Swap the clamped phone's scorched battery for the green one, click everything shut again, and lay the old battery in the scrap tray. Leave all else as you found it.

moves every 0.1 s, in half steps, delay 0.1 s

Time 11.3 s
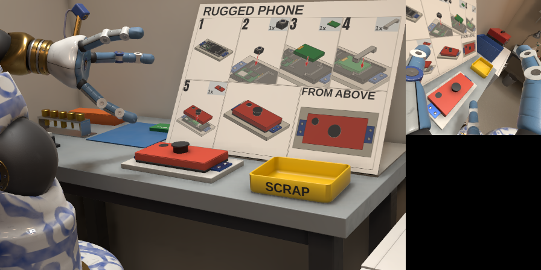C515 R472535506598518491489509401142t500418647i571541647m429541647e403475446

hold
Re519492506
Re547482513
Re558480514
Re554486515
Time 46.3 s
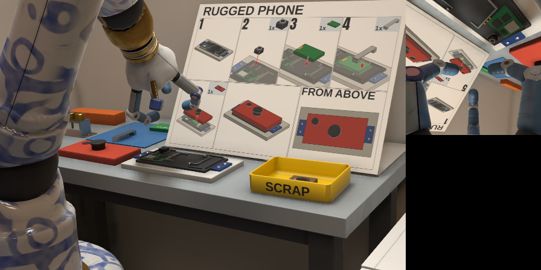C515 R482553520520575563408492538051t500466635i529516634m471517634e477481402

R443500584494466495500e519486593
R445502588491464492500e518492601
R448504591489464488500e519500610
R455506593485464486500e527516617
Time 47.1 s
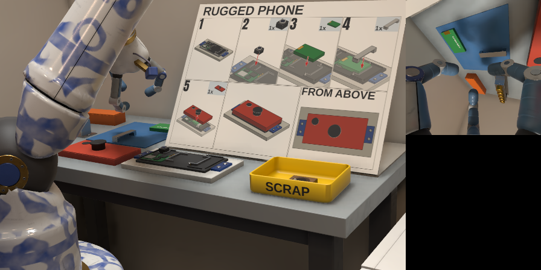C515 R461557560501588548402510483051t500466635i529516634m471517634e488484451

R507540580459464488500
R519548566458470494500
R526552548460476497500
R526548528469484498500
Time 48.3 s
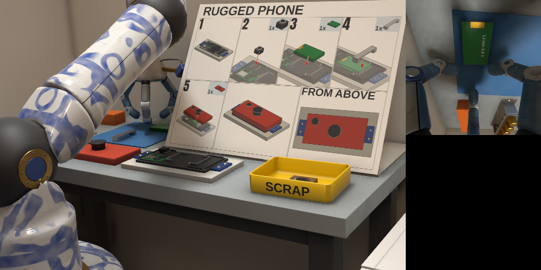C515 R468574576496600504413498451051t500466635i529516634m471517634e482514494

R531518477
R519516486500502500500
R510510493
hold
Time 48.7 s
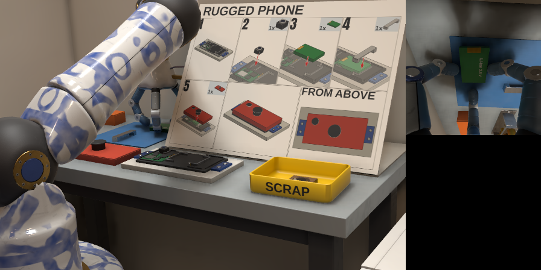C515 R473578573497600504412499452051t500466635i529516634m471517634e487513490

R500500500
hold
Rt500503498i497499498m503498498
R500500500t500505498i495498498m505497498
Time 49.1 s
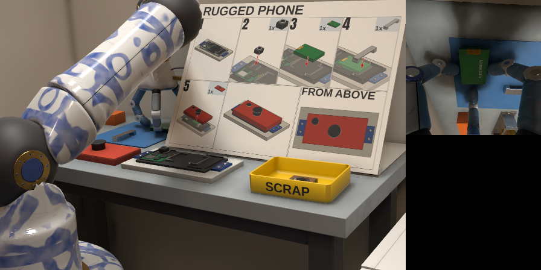C515 R473578572497600504412499452051t500467635i529516634m471517634e488513489

R500502500
R500504500i496498500m504498500
Rt500499501i498498499m501499499
Rt500501500i495496498m503498498
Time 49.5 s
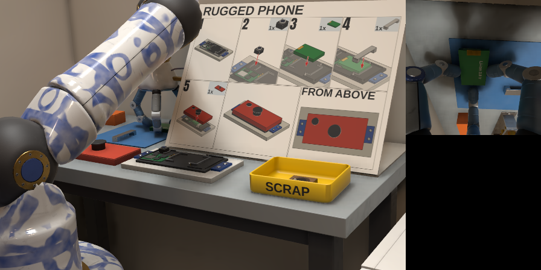C515 R474578572497600504412499452043t500470633i526516633m476514632e488513489

R500502500t500503499i494495496m505497497
Ri494496497
Rt500505497i494495497m504498499
hold
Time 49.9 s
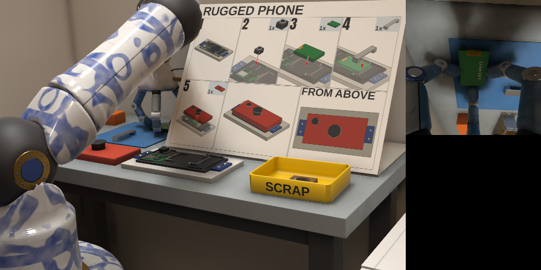C515 R473578572497600504412499452039t500469633i525516632m480511630e488514489

R500500500
R500496500
R500492500
R497488500
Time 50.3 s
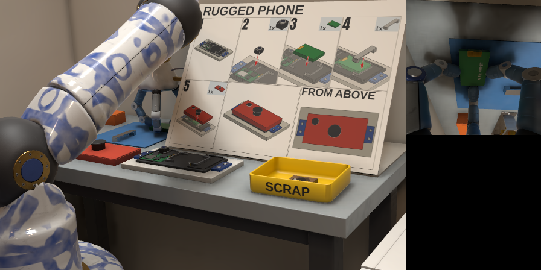C515 R474578572497600504412499452038t500470633i524516632m481511630e488514489

R494488502i496493498
R486490511
R475490516
R473490517
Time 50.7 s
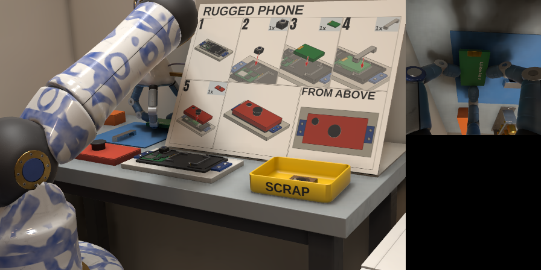C515 R471576574497600504412499452038t500470633i525516633m482511630e486513490

R476492515
R484496509
hold
Ri496492497
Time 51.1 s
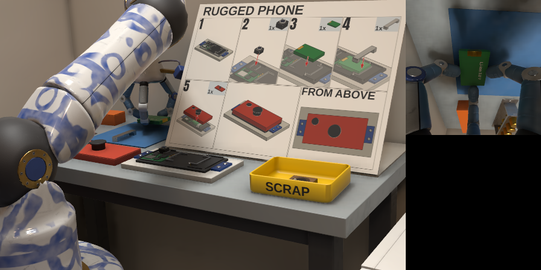C515 R467574577497600504412499452038t500470632i525516633m482511630e482514494

hold
R500496500502502499500
R496484501509504498500
R490474500519508499500
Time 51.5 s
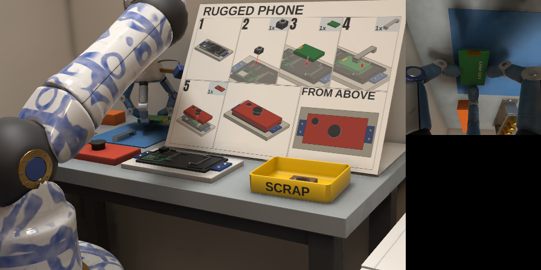C515 R467574577497600505412500453038t500469633i525515633m482511630e482513494

R485472494529520499500
R479474488536532501500
R479478481535540507500
R483484478533544511500e502436432
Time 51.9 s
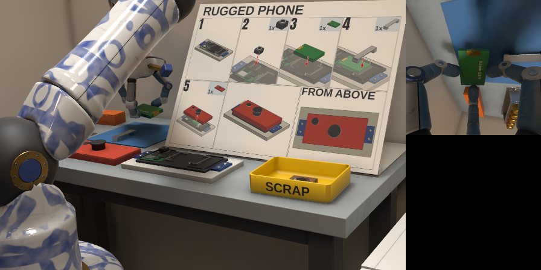C515 R463568576501596528405510472038t500469633i525515633m482511630e486503483

R487486475531546515500
R489488471527548520500
R493490468524548522500
R497490465521546525500
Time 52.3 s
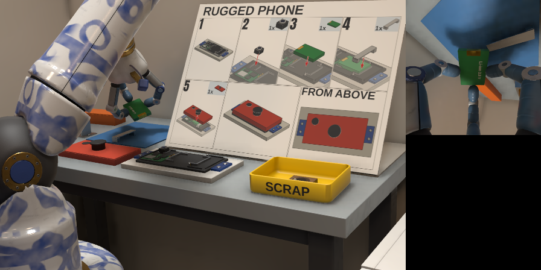C515 R460565571504587548400500509038t500469633i525515633m482511630e485490468

R501492464517548527500
R503494463516548528500
R506496461514548529500
R507496460513548530500
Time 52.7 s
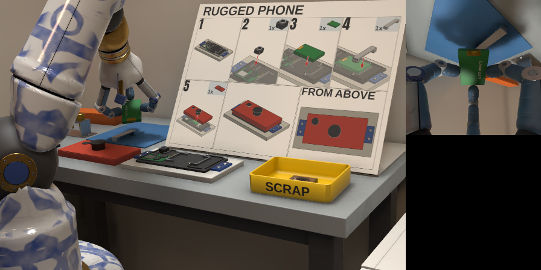C515 R460563563507581558412477542038t500469633i525515633m482511630e476479456

R511496457510546530500
R512496456508548531500
R515498454507548530500
R515500454507546530500
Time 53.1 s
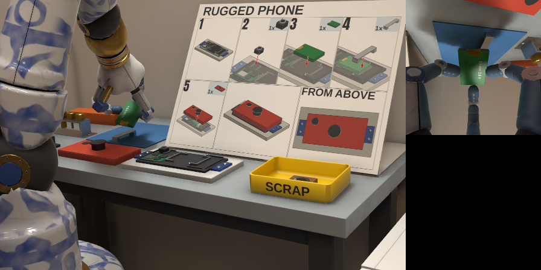C515 R462562553510578562441455567038t500469633i525515633m482511630e463471447

R519502451504546529500
R521502452503546528500
R523504451502546526500
R526504448500548527500
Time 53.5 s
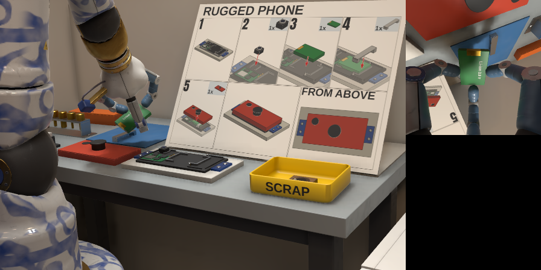C515 R467562543515578561479442579038t500469633i525515633m482511630e451467439

R531504445499550528500e520500460
R533502443497550527500e529504459
R534504442493550525500
R538506440491552524500
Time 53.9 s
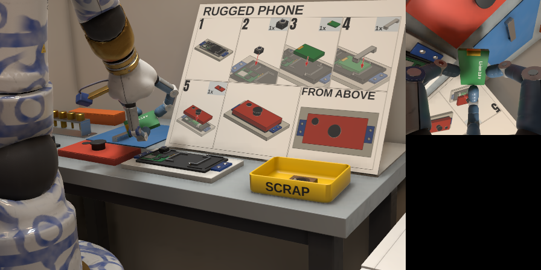C515 R473563530520582553522443579038t500469633i525515633m482511630e452467430

R542508442488552524500
R542508442485550524500
R544510442481548521500
R549514441477548522500
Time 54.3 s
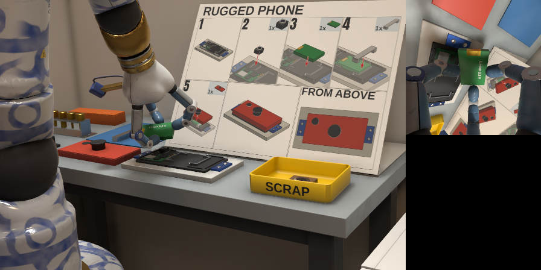C515 R482565516522590537561458567038t500469633i525515633m482511630e455468424

R545516449475540521500e492498533
R541516457474532519500e489496546
R535514467478526517500e502500543
R528512477481518514500e535508527
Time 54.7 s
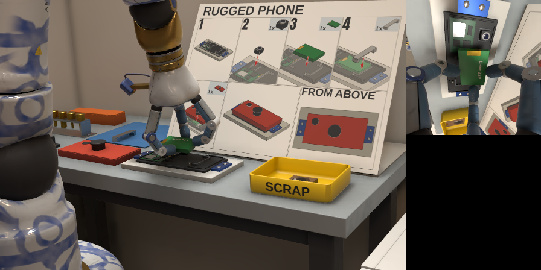C515 R492570505514598515583480552038t500469633i525515633m482511630e454467430

R518512484484510512500e550512513
R508508491
R502502499497500500500
hold
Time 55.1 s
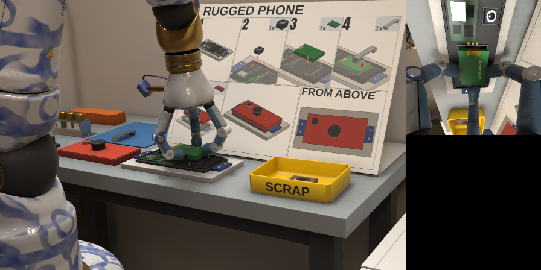C515 R495572502508600505588491547038t500469633i525515633m482511630e462469433

R500500500
hold
R500502500498502501500
R498504501497502502500
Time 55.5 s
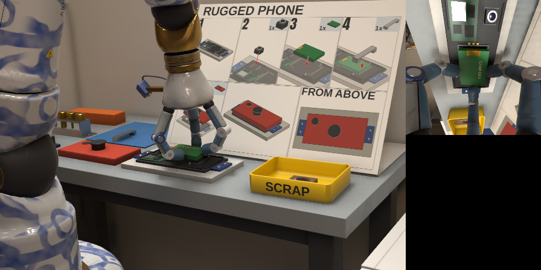C515 R495572502508600505588491547038t500469633i525515633m482511630e462469434

R500504503497502502500
R501502502497502502500
R500506500
R502508499
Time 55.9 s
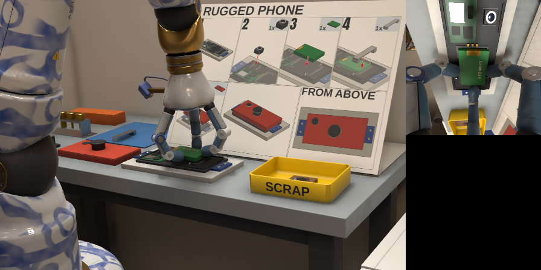C515 R494573502506600502588494546038t500469633i525515633m482511630e465470434

R502504499
R500502497
R500502497
R500502497498500501500
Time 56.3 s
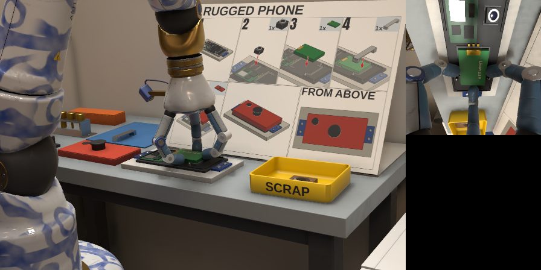C515 R494574501506600502588494546038t500469633i525515633m482511630e466470434

hold
R500500500498500501500
R500500500496500501500
hold
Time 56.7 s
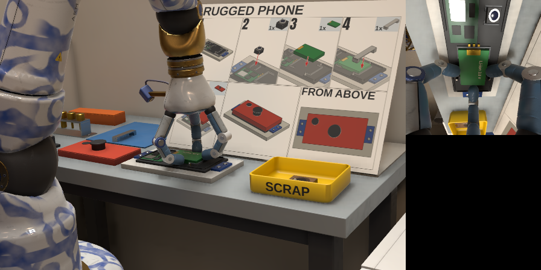C515 R494575501505600501589495546038t500469633i526515633m482511630e467471435

R500500500497500500500
R500500500497500500500
R500500500497500502500
R500500500
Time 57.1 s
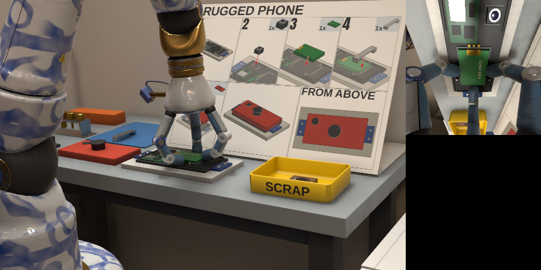C515 R494575501505600498589497546038t500469633i526515633m482511630e468471436

hold
hold
Rt500503499i497495498
R500498500t500501500i499499500
Rt500499501i501500500m499500500
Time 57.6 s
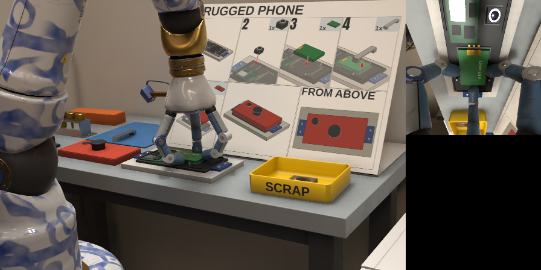C515 R494575501504600498589497546038t500469633i526515633m482511630e469472436

R500496500t500498502i502501500m498501500
R500496500t500498502i502501500m497502500
R499494498t500497503i503502501m497502500
R494480499t500498502i503502503m493504503
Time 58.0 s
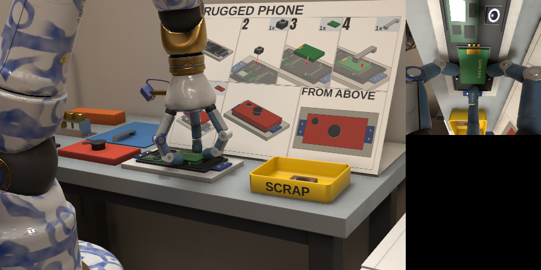C515 R494574501504600498589497546043t500467635i527516633m480512630e469471436

R492466499m492505505
R488464497t500501499m492504505
R488470497t500501499m495503504
R492484499
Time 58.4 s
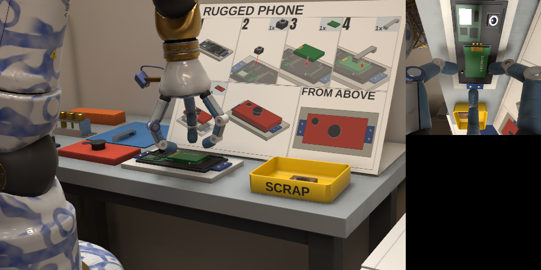C515 R492567501504600498589497546052t500466636i530518636m472516635e463469434

hold
Rt500499500
R500498500
Rm499500500
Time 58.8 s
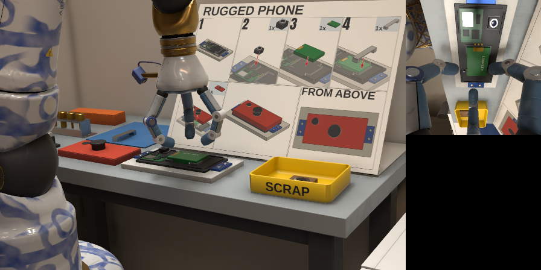C515 R492566501504600498589497546053t500466635i530518636m470517636e460469434

Rt500494505i505503505m494503505
Rt500481511i518510511m482510511
Rt500467512i531518511m469518511
Rt500461507i530517507m470518507
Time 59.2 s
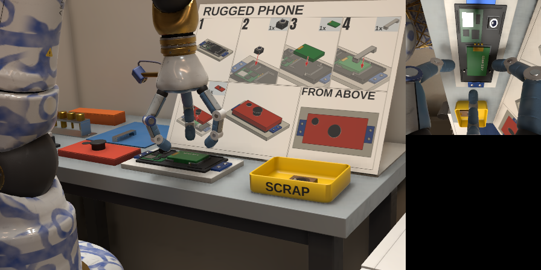C515 R492566501504600498589497546077t500454643i540523644m460523644e460469434

Rt500471501i525514500m475515500
Rt500483498
hold
hold
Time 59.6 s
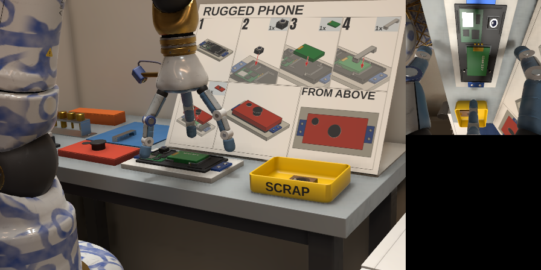C515 R492566501504600498589497546142t500419647i569540647m431540647e460469434

Ri501501500
hold
R500498500t500504500i497499500m502498500
R496490501508500494500t500510500i492495500m507496500e442488506
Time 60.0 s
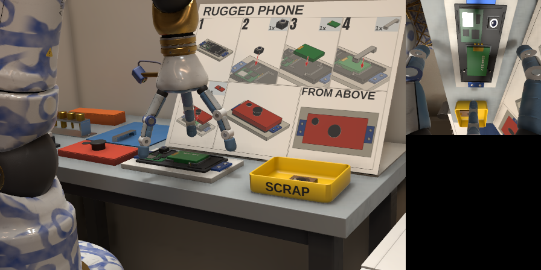C515 R492566501504600498589497546142t500418646i571541646m430541646e460469434

R492488499513500490500t500513500i489494500m511494500e354482541
R484482505522500483500t500511500i490494500m510494500e296498564
R481470521539500476500t500508500i490494500m510494500e301518533
R471460534550498473500t500506500i490494500m510494500e348526483
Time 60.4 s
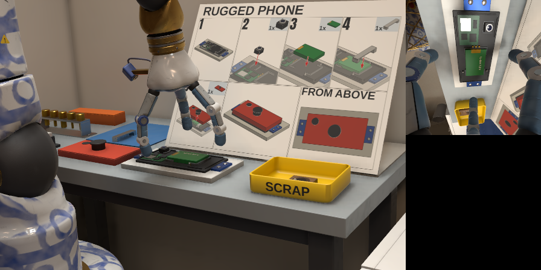C515 R489563502514598511588482545121t500431647i559534647m441534647e433467442

R461466549553496478500t500505500i490494500m510494500
R452478563549496486500t500505500i490494500m510494500
R448488574541496495500t500506500i491495500m510495500
R446496582528494504500t500508500i496498500m504498500
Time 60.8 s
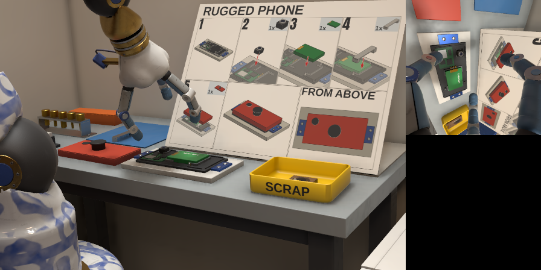C515 R481555515528584546582454534099t500438647i548527647m452527647e409471436

R448504588514494512500t500509500i496498500m504498500
R453512585501494514500t500509500
R460516577489494516500t500501500i494496500m506496500
R464516569483496518500t500497500i499500500m500499500
